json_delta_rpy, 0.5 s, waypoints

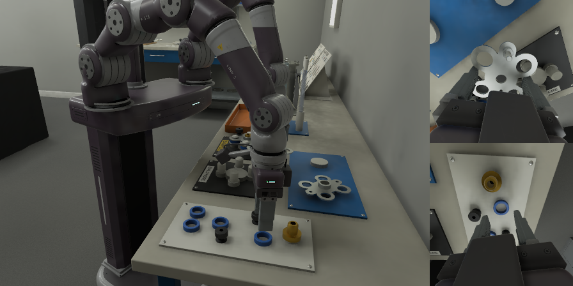R 539 -188 64, 0 0 -100, 58 -82 0, 50. L 403 112 80, 0 1 -100, -38 -92 -1, 89. Base. Camera 773 -695 447, -54 76 -37, 81 58 1

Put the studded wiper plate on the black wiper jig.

{"right": {"position": {"x": 0.0, "y": -0.4, "z": -0.2}}, "left": {"position": {"x": -62.0, "y": -83.7, "z": -17.1}, "rotation": {"roll": -0.5, "pitch": 0.3, "yaw": -0.1}, "grip": 0.74}, "base": {"forward": 0.1, "left": 0.2, "turn_left": 0.0}}
